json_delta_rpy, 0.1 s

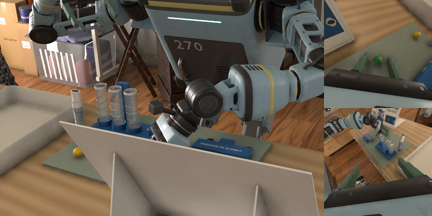R 363 -213 258, 40 69 -60, 85 -52 -2, 110. L 682 105 29, 49 -53 -69, -74 -67 0, 52. Camera 1549 676 657, -78 -46 -42, -48 88 -6

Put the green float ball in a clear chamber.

{}
